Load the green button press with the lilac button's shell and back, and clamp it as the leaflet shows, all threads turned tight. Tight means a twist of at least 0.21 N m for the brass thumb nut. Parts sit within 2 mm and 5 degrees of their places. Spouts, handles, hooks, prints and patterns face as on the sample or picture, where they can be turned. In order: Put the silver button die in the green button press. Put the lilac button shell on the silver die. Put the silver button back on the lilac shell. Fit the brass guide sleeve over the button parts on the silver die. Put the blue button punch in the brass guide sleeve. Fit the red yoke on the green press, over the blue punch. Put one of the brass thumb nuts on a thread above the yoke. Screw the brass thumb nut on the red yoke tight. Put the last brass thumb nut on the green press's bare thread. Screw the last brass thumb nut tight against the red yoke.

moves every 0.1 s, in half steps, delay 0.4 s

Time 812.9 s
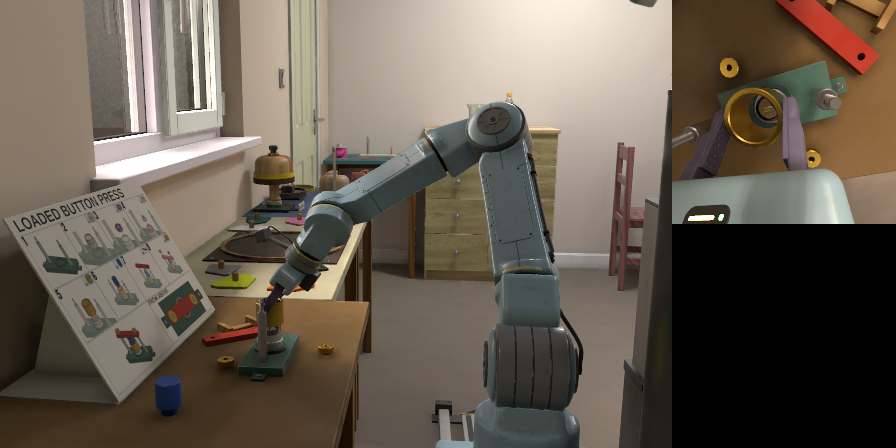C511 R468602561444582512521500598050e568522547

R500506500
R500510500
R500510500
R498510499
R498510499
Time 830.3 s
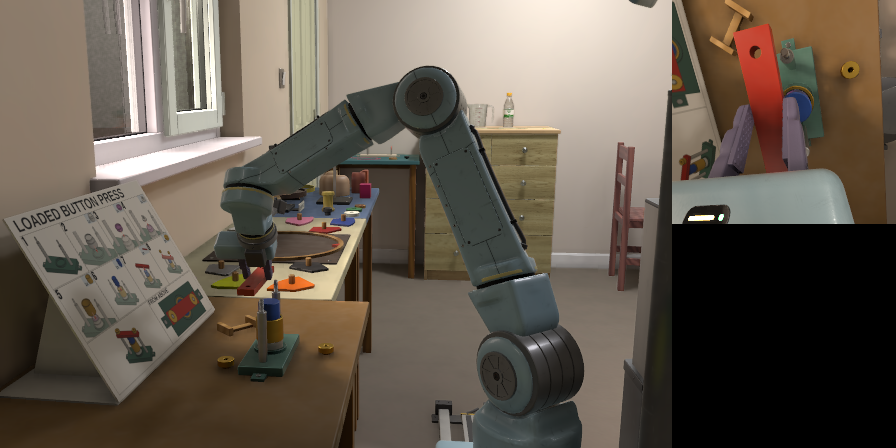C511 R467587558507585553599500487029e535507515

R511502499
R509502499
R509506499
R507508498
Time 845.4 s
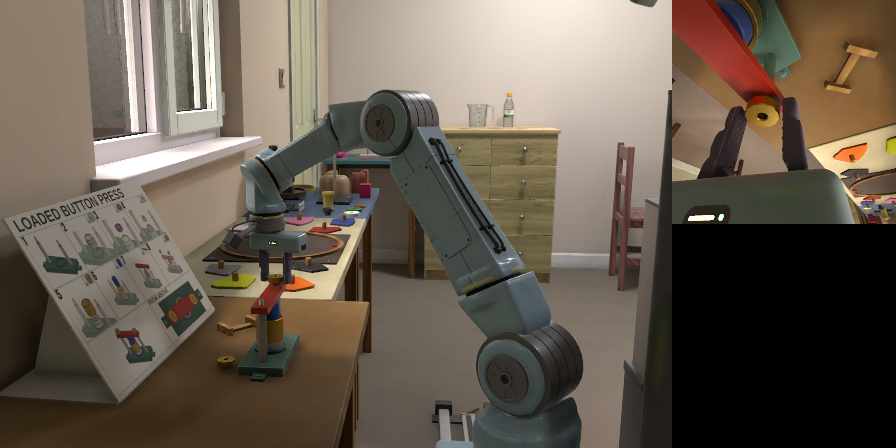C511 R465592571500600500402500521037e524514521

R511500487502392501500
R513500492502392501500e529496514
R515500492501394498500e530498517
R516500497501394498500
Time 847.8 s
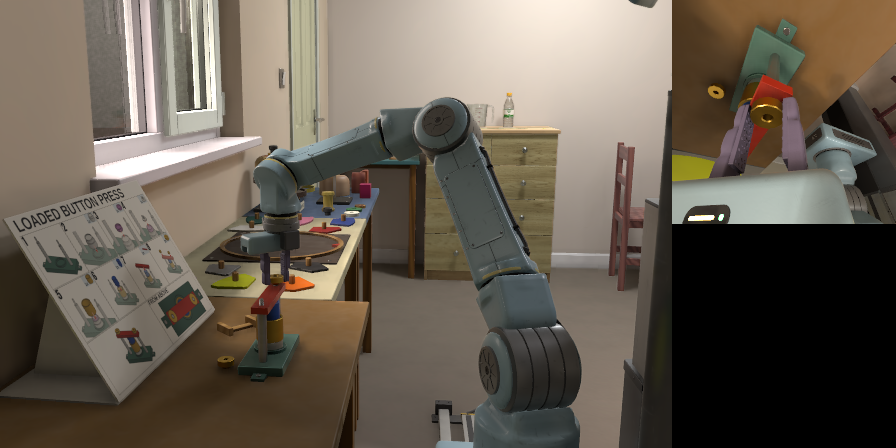C511 R473592572499600500584500555029e545520541

R498500487500604500500
R496500488500604500500e486486478
R493500489500604500500
R491500490500602500500
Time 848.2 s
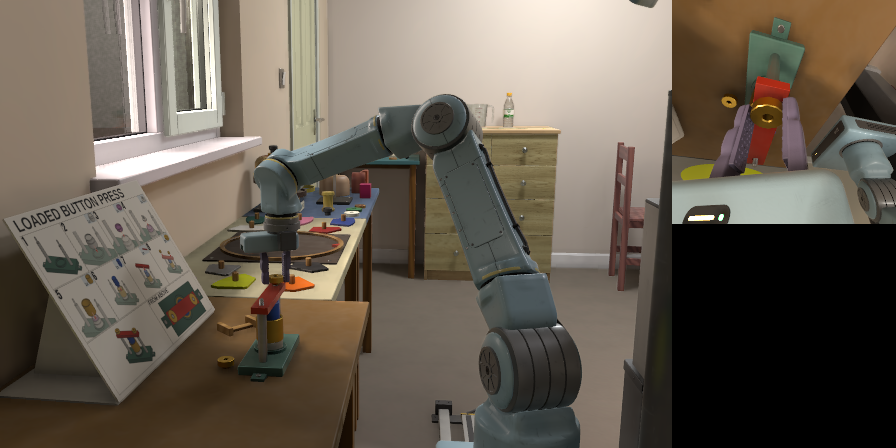C511 R473592570500600500599500517029e544517537

R488500492499604502500
R487500494499604502500
R484498497500606500500
R484498499500608500500
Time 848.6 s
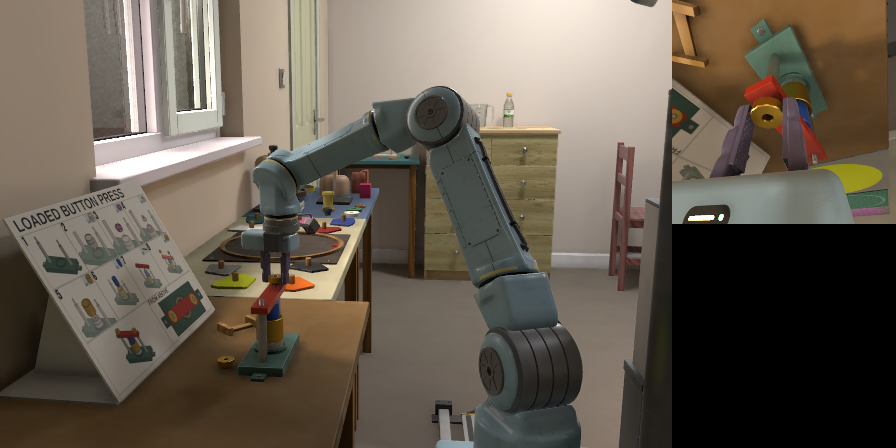C511 R473592568500600500582500442029e540514532

R484498503499606502500e480500489
R484498505499606502500e480502491
R485498508500608500500e478504490
R486498510500610500500
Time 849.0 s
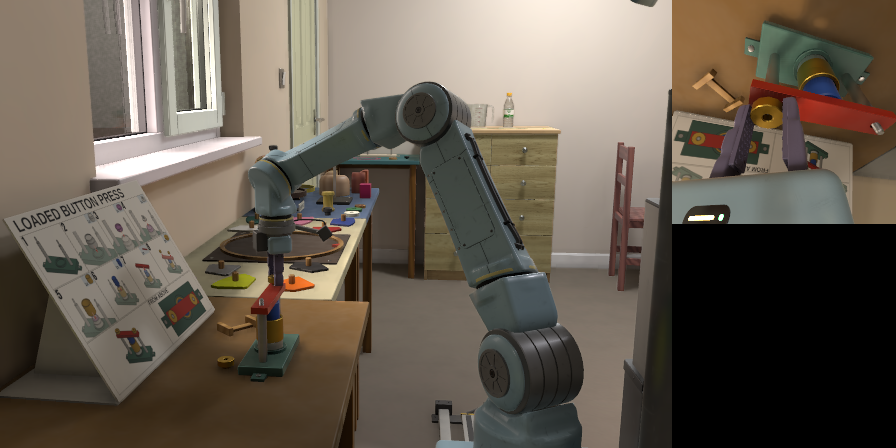C511 R470593566500600500516500401029e535513527

R489498513499608502500
R490498516499610502500
R494498517500610500500
R498498518500614500500
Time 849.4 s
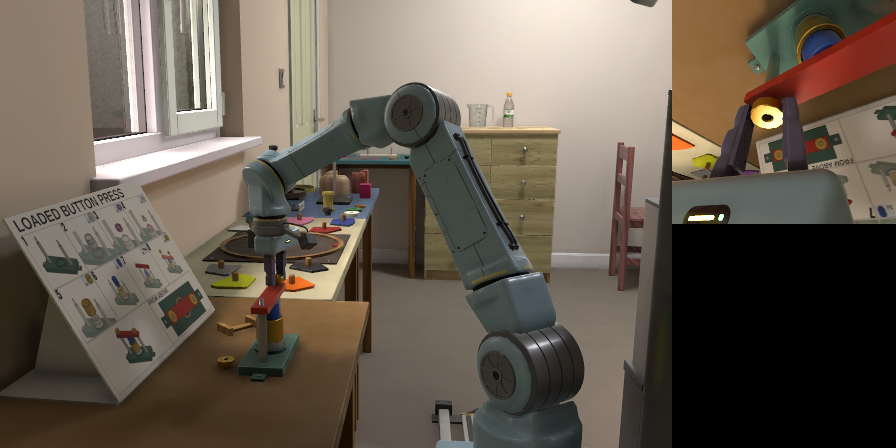C511 R468593567500600500439500421029e531513524

R501498517499614502500
R505498516500612500500
R508498515500614500500e488502492
R510498514500614500500
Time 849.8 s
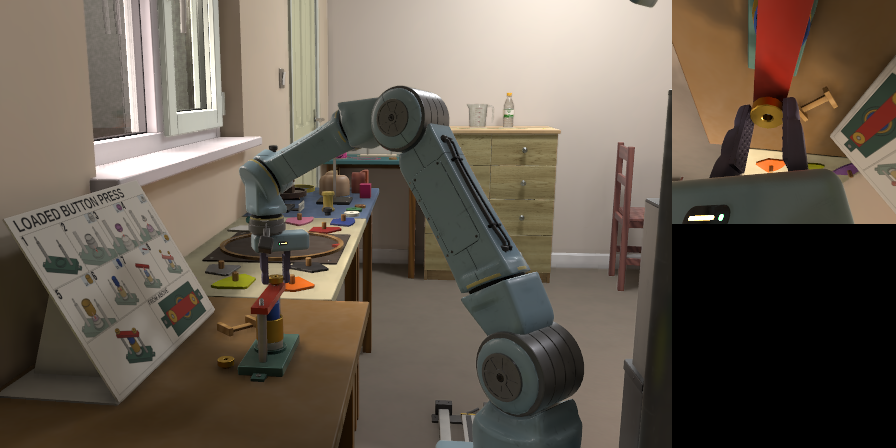C511 R466593569500600500400500492029e526514521

R513498511500614500500
R514498509500614500500
R515498505500612500500
R515498501499614502500
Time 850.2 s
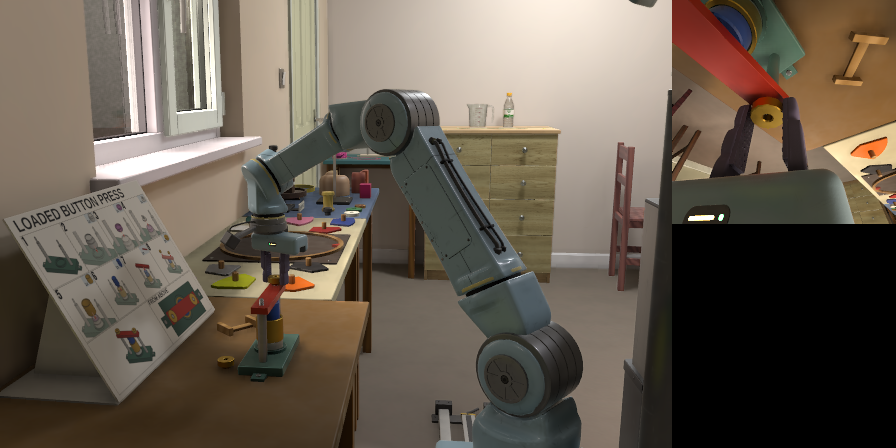C511 R467593572500600500428500570029e522514519

R515498499499614502500
R512498496500612500500e490496480
R511498493498612499500
R509498492498590499500
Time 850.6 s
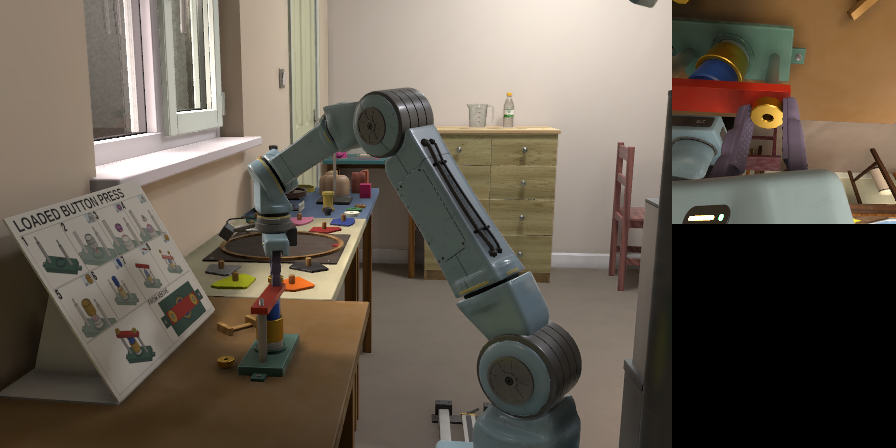C511 R470593573500600500506500600029e519513514

R503498497500546500500
hold
R500498500
hold
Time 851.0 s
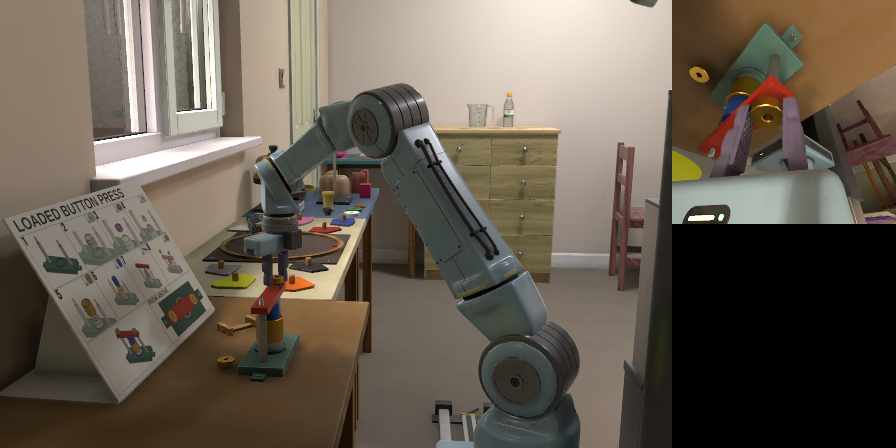C511 R472593572500600500577500564029e517513509

R500498500500500500510
R500498500500500500508
hold
hold
R499500504500480500500
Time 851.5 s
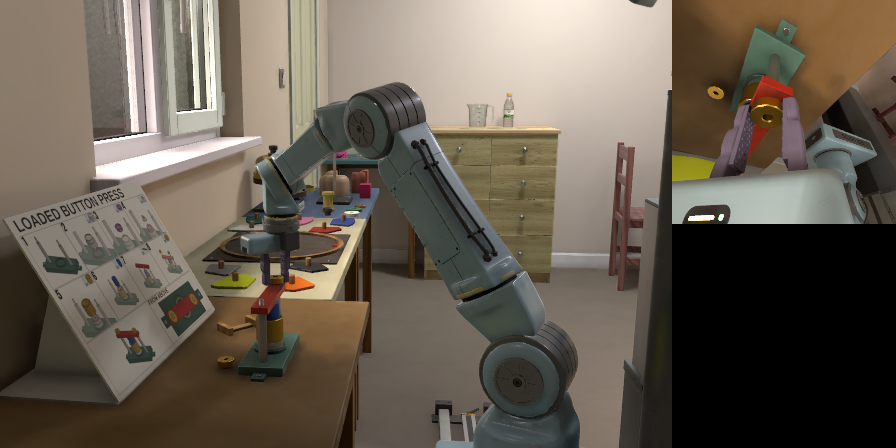C511 R473593572500600500584500555029e517513509

R497500509500436500500
R494502513500404500500
R490502511500390500500
R485500508500388500500
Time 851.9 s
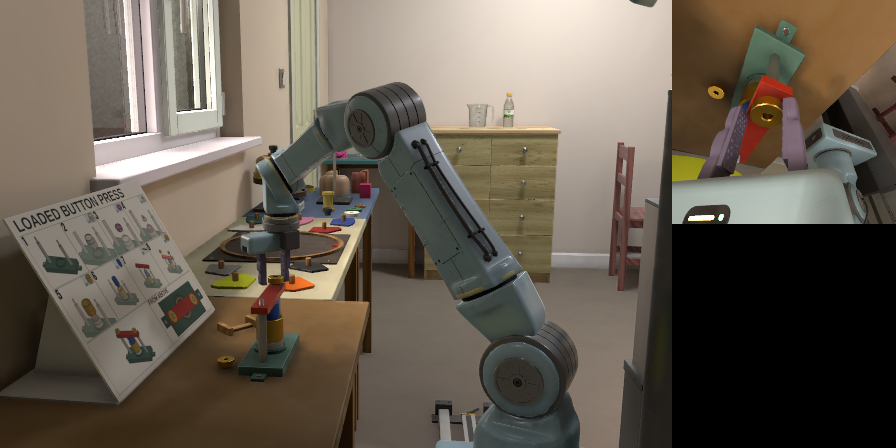C511 R473593572500600500583500556037e517513509

R484498505500386500500e516504529
R483500501500386500500e516504527
R484500497500388500500e512504521
R484500490502388501500e511504516
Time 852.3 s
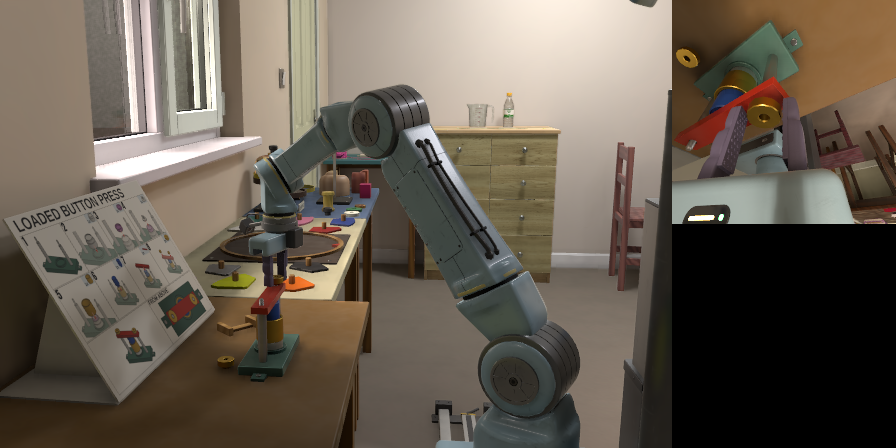C511 R471593574500600500526500597037e519514514

R487500489502386501500e514502515
R490500486501388498500e512500515
R491500484501386498500e514498513
R495500484500388500500
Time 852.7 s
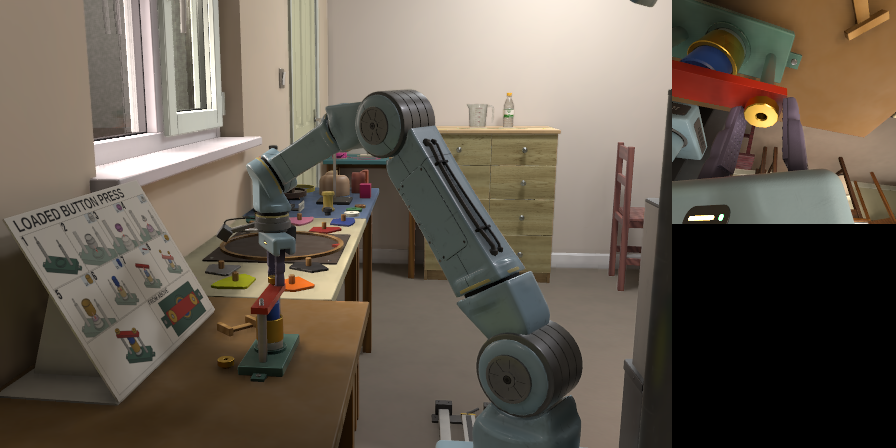C511 R467593574500600500444500583037e522514519

R501500484500388500500
R504500482500388500500
R506500483502390501500
R509500486502388501500
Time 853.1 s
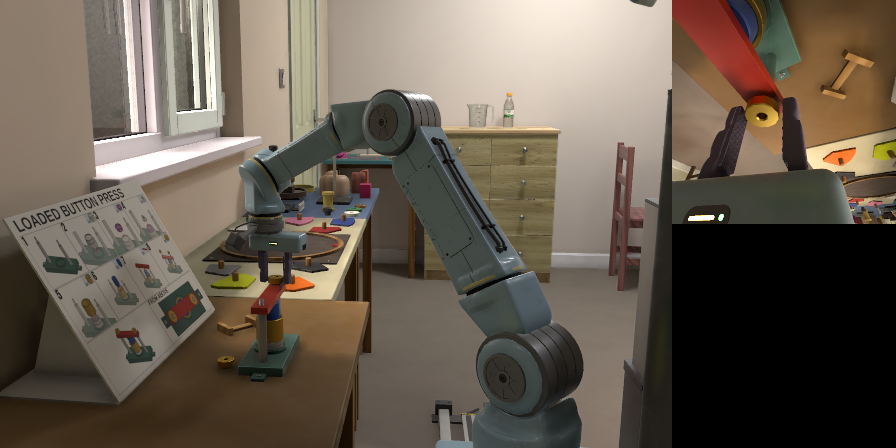C511 R465593571500600500401500512037e526514522

R512500489500390500500e527498513
R515502492501394498500e528500516
R516502495500392500500e528498516
R516500497500392500500e527498515
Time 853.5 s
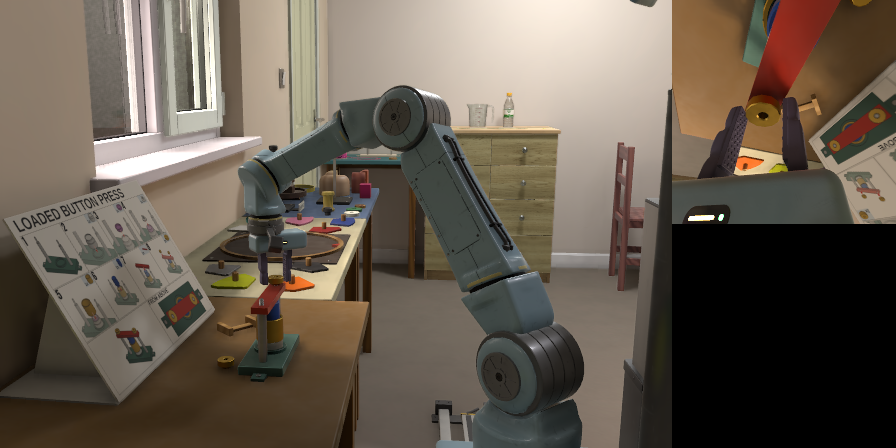C511 R466593567500600500425500434037e530513524

R517500499500392500500e527500515
R516500503500394500500e526504517
R515500507500396500500e525506519
R513500511500398500500e522508522
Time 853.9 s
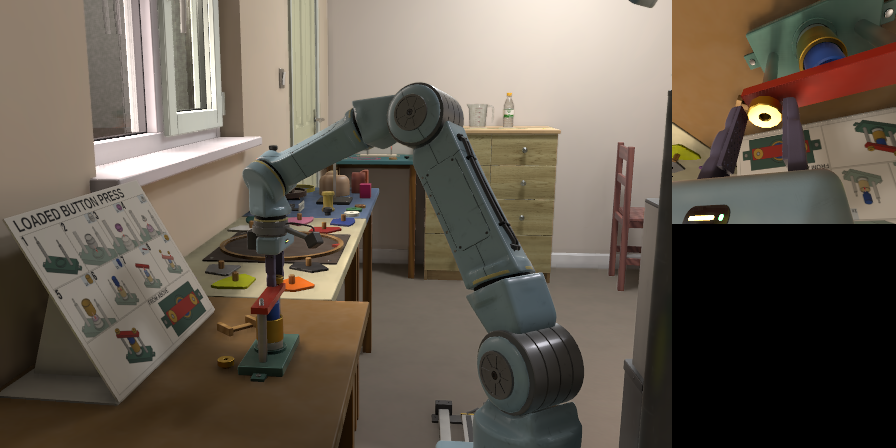C511 R469593566500600500497500400037e536513527

R511500512500396500500e521510524
R508500513500396500500e519512525
R506500515500398500500e516514527
R501500515500396500500e514518528
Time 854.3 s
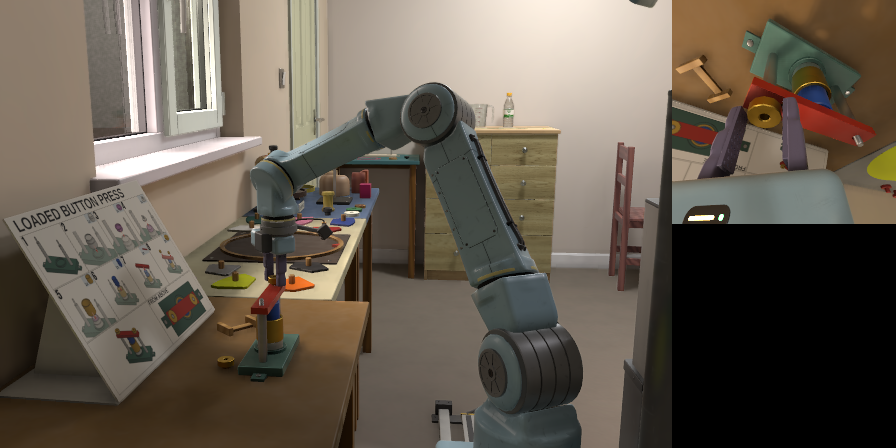C511 R473593567500600500569500428037e541514532

R495502515500396500500e509520528
R492502512500398500489e512528540
R493500508500432500500e512526534
R497500503500474500500e507514517
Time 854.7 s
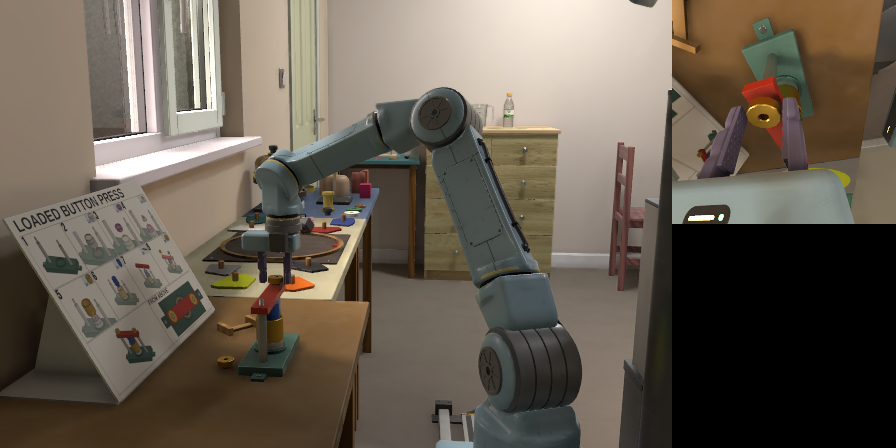C511 R474593570500600500600500497037e545517537

R498500499
R500500500500500500493
hold
hold
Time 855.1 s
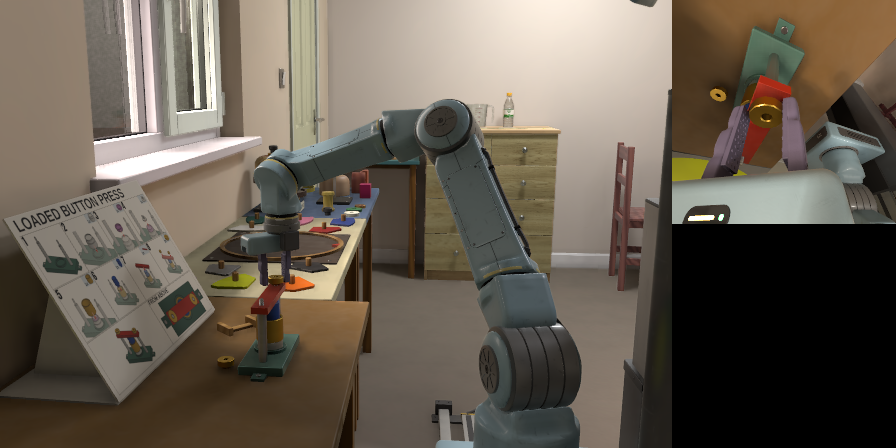C511 R473593572500600500584500554029e547522544

hold
R502500494500542500500
R503500491500584500500
R502500488500600500500
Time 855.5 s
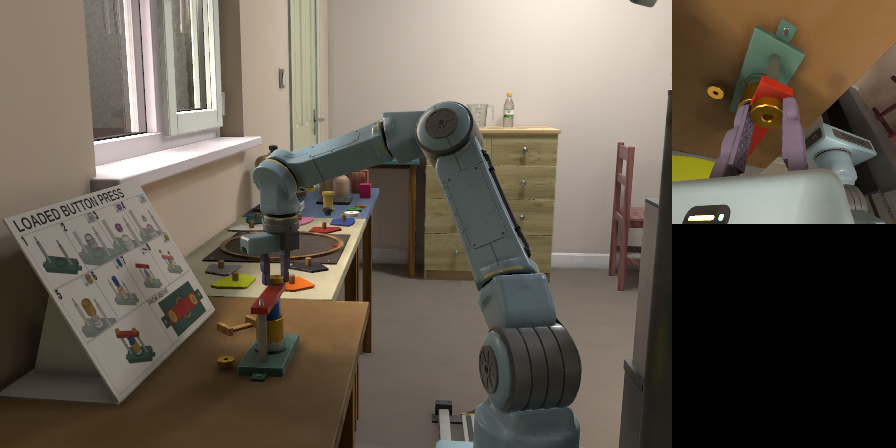C511 R473593572500600500584500555029e547522544

R498500487500600500500
R496500486500604500500
R494500487500604500500e486488478
R491500489500604500500e486490480
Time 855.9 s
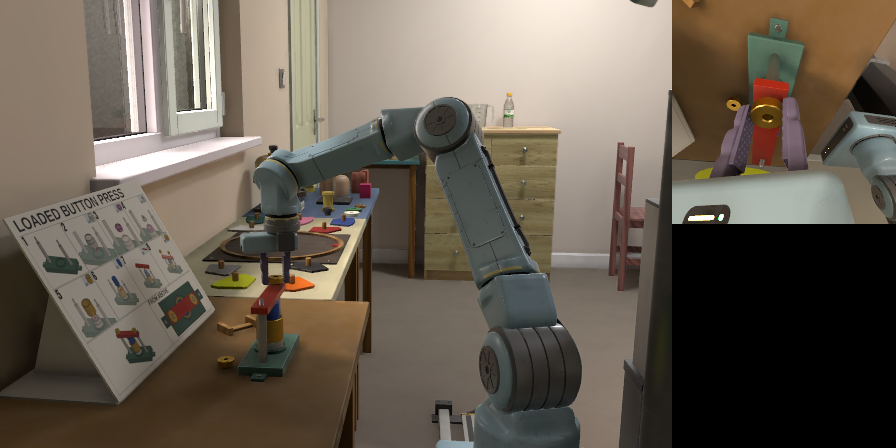C511 R473593570500600500600500508029e545519540

R488500492500604500500e482490479
R487500494500602500500e478490478
R485500495500604500500e477494480
R484500499500606500500
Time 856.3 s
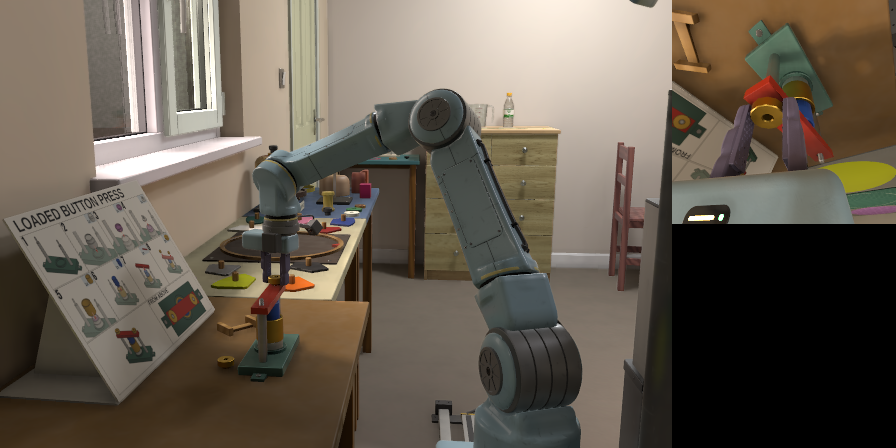C511 R472593568500600500576500436029e542516535

R483500501500608500500
R484500505500608500500
R485498508500606500500
R486498510500608500500
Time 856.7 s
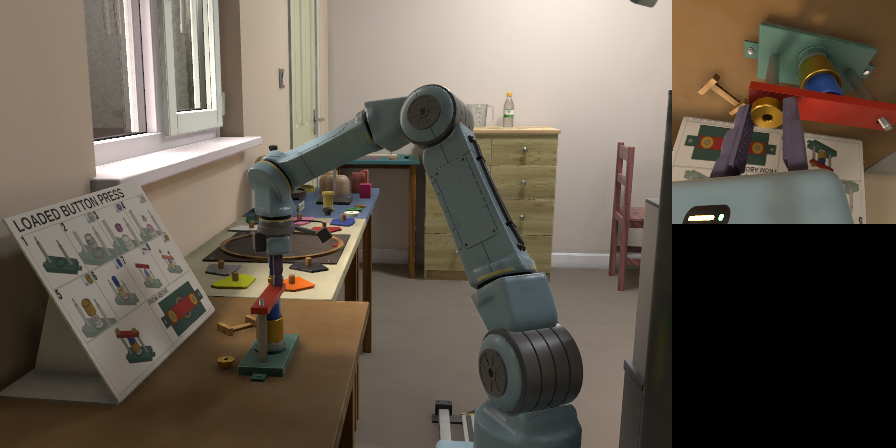C511 R470593566500600500508500400029e538514530

R489498513499608502500e480502491
R491498514499610502500e483502494
R494498517500612500500e482502492
R496498518500612500500e482502490
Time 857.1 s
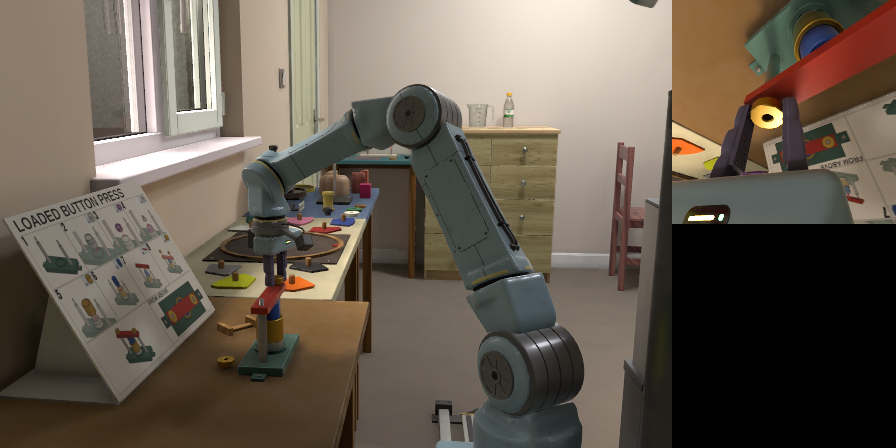C511 R467593567500600500433500426029e532514526

R501498517500614500500
R505498516500614500500
R508498515500612500500
R510498514500614500500
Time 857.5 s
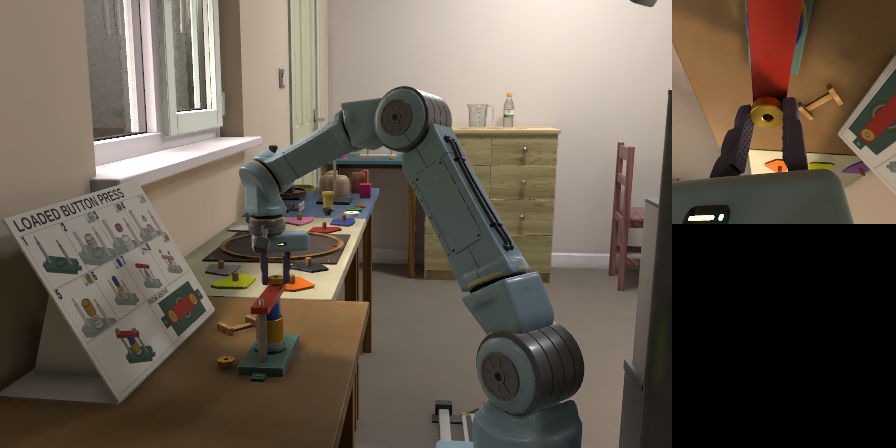C511 R466593570500600500400500500029e528514524

R513498511500614500500
R515498507500614500500e492496485
R515498505500612500500
R515498501500610500500
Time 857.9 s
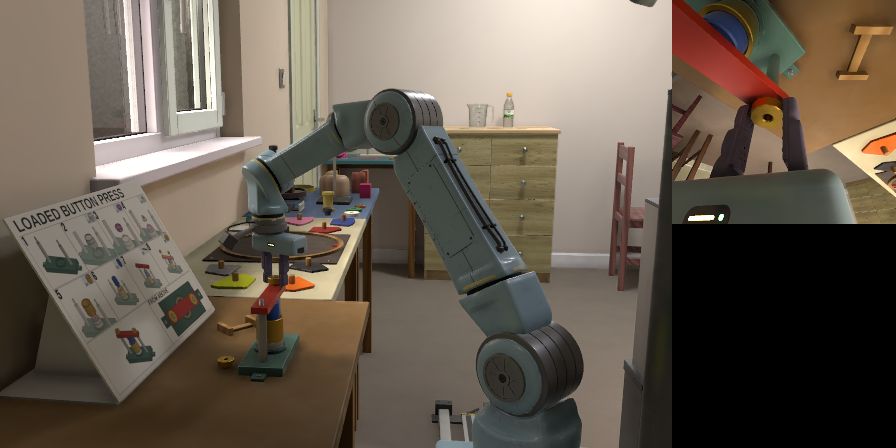C511 R467593572500600500435500576029e524514520

R515498499499608502500
R515498494499610502500
R511498491500608500500
R510498491498596499500e494496481
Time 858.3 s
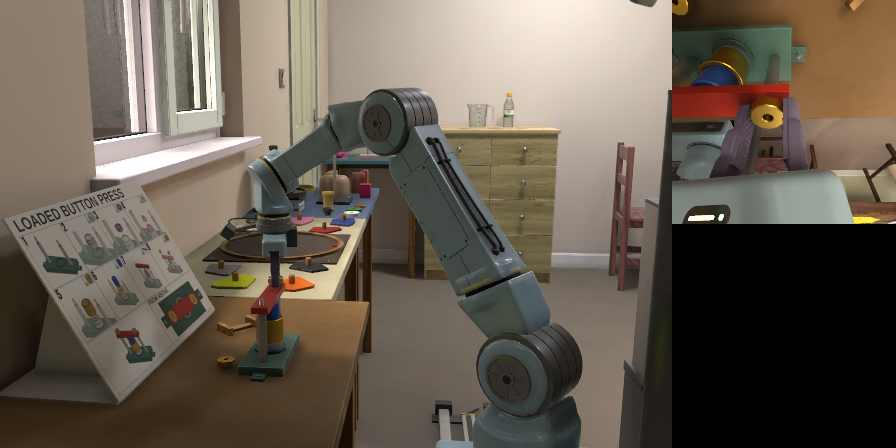C511 R470593573500600500513500599029e522513516

R506498494498554499500
hold
hold
R500498500500500500510
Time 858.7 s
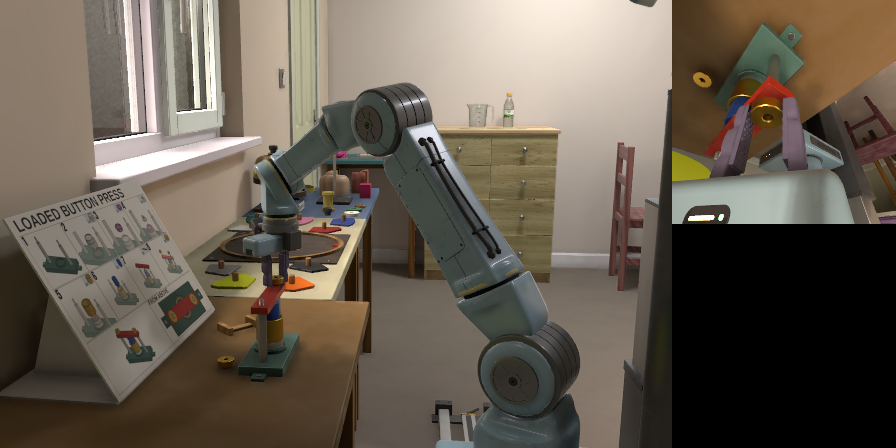C511 R473593572500600500579500561029e519512511

R500498500500500500508
hold
hold
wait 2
R500500500500498500500
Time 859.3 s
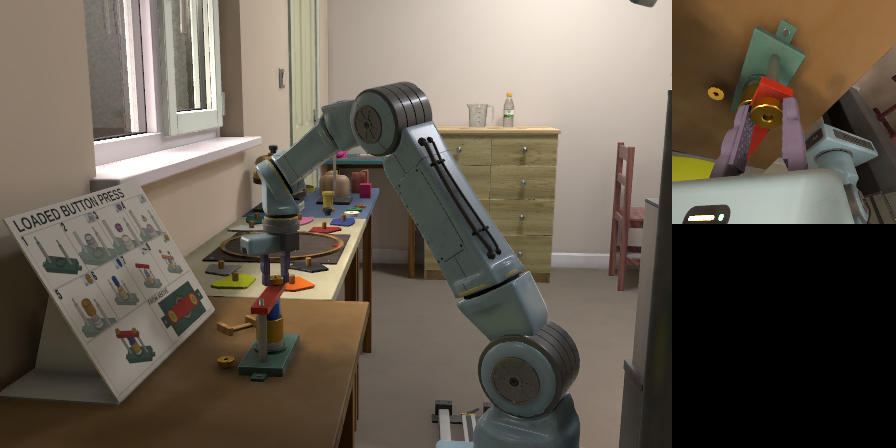C511 R473593572500600500584500554029e519512511

R499500504500466500500
R496500511500424500500
R493502515500398500500
R488502511500390500500
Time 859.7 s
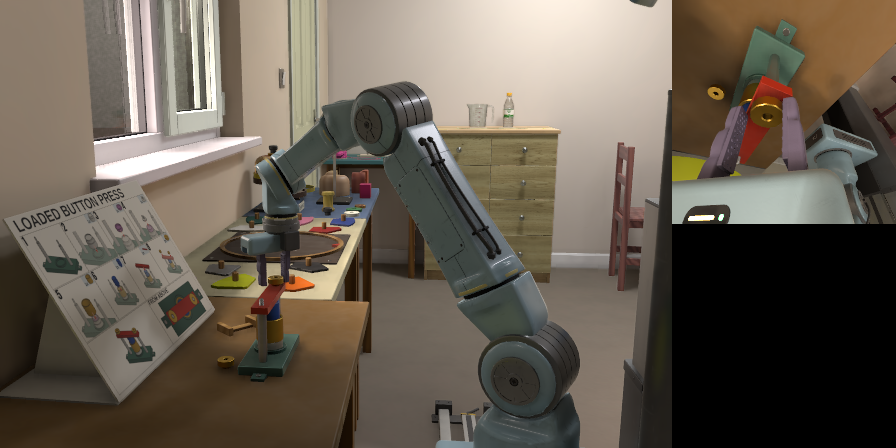C511 R473593572500600500584500554037e519512511

R484500505500386500500
R482500502501388498500e512508527
R484500499501386498500
R484500497500386500500
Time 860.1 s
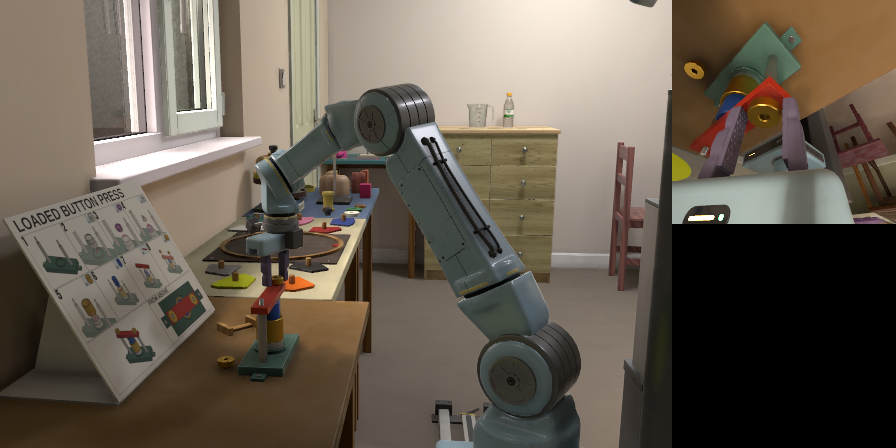C511 R472593574500600500540500592037e521513516

R484500490500388500500
R487500487500388500500
R490500486500386500500
R494502485500388500500e518500515
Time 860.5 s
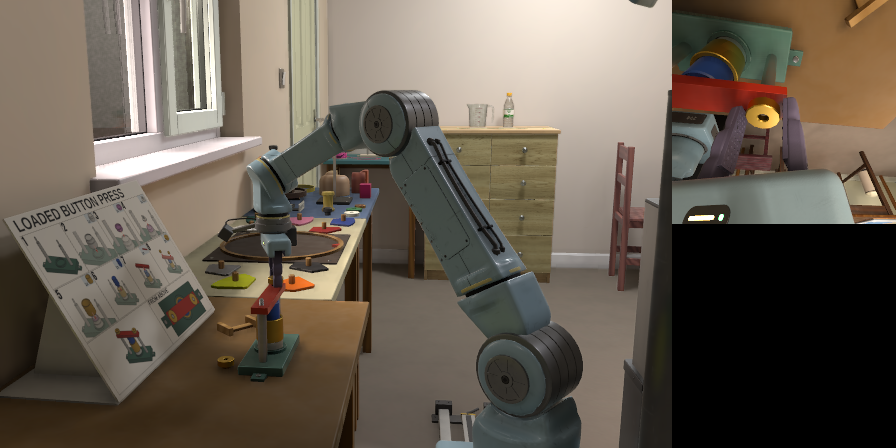C511 R468593574500600500457500590037e524514521

R498502482502388501500e520498515
R502500482502386501500e521496511
R502498482501386498500e521498511
R507500485501388498500
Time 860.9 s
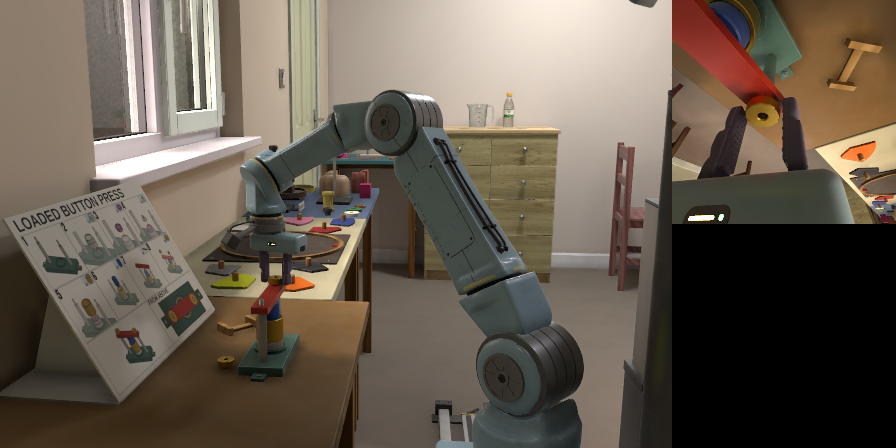C511 R465593571500600500404500527037e526515524

R511500487500390500500
R512500489500394500500
R515500492500392500500
R516500495500392500500
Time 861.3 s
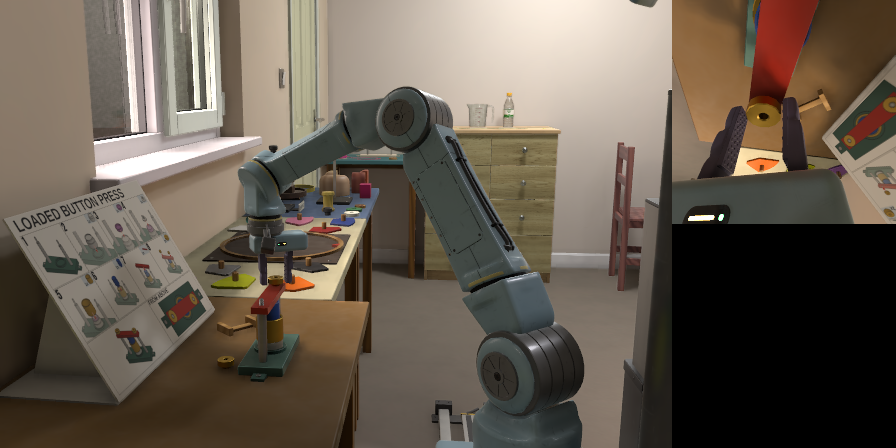C511 R466593568500600500417500445037e531514526

R518500498500392500500e530502518
R515500501500394500500e528504522
R516502508500396500500e526506522
R515500507500396500500e525508521
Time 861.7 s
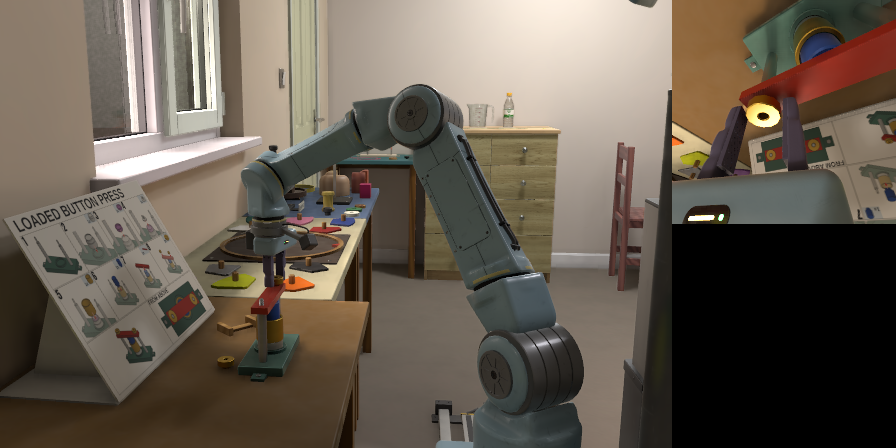C511 R469593566500600500483500401037e536513529

R511500510500396500500e524510523
R510500514500398500500e521512526
R508500515500398500500e518514527
R504500514500400500500e514516526
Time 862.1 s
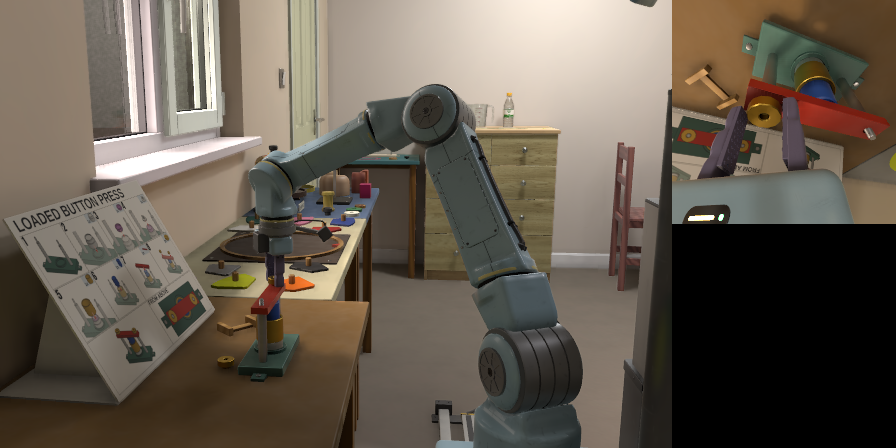C511 R472593566500600500559500419037e542515533

R500502513500400500500e513522530
R496502513500398500500e521540551
R492500512500404500489e524558567
R494500511500440500500e516544547
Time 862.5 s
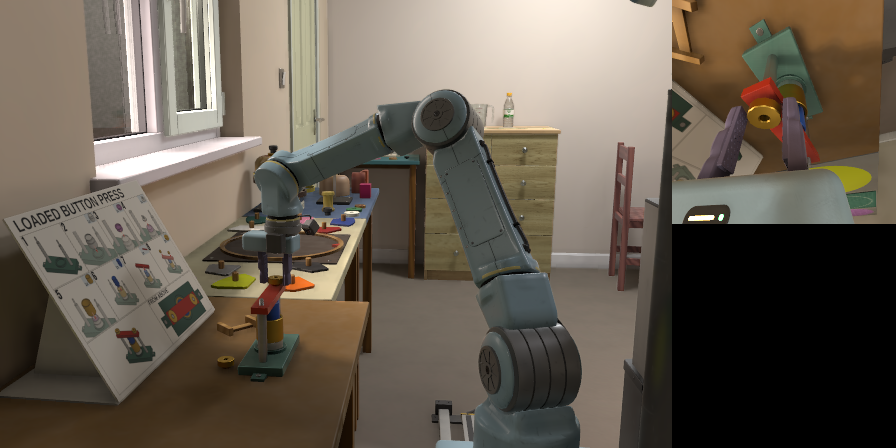C511 R474593569500600500599500483037e546518539

R497500503500480500500
hold
R501500498500500500492
hold
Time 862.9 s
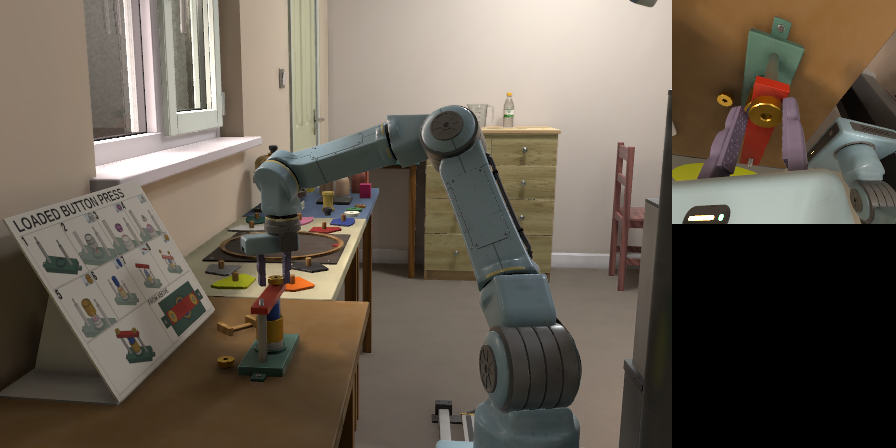C511 R473593572500600500586500551032e550527550

hold
R501500498500500500504
hold
hold
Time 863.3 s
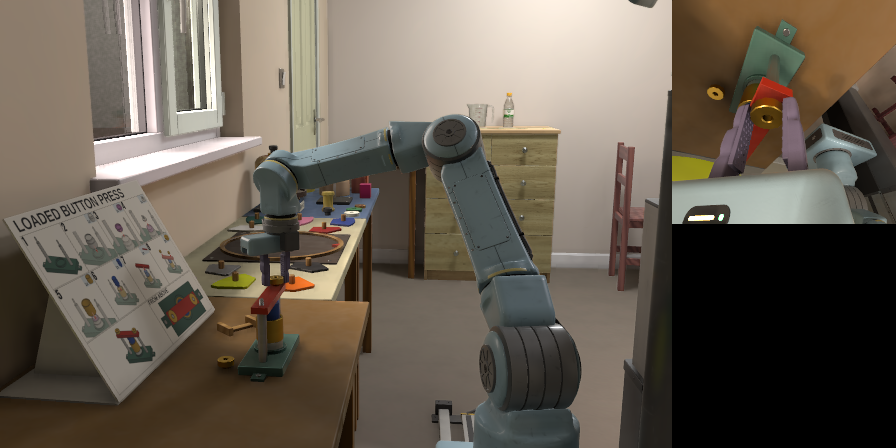C511 R473593572500600500584500555029e550527550

hold
hold
R503500492500544500500e486468468
R504500489500586500500e479454449
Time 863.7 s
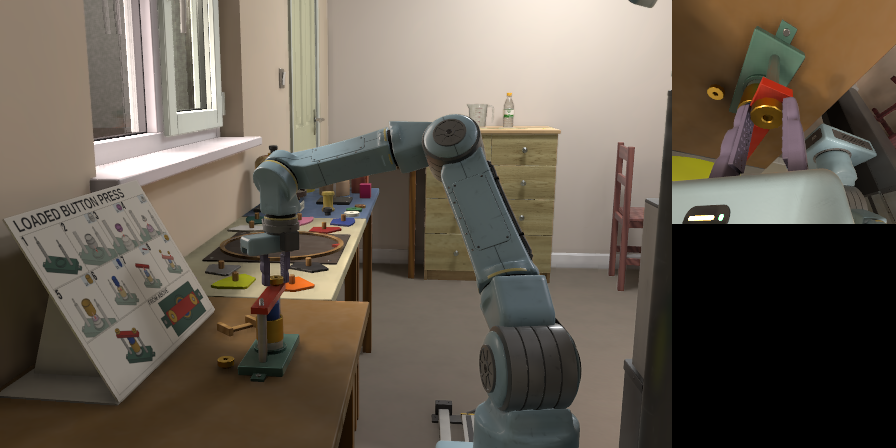C511 R473593572500600500584500555029e550527550

R503500486500602500500
R499500485498604499500
R496500486500604500500
R494500487500604500500
R491500489500602500500
